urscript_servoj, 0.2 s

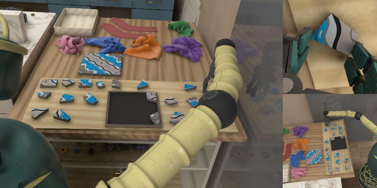R joints 109 13 56 45 123 83 9, 1011 -130 854, 1 0 -100, -29 96 0, 66. Torso joints 421. Base. Camera -63 -492 1615, 64 47 -60, 63 -77 6
servoj([1.9024, 0.2234, 0.9853, 0.7933, 2.1552, 1.4553, 0.1496])
rq_move(104)
set_torso([0.421])
set_base([0.000, 0.000, 0.0000])

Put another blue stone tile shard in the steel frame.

servoj([1.9142, 0.2199, 0.9907, 0.7848, 2.1580, 1.4726, 0.1431])
rq_move(124)
set_base([0.000, 0.000, -0.0004])
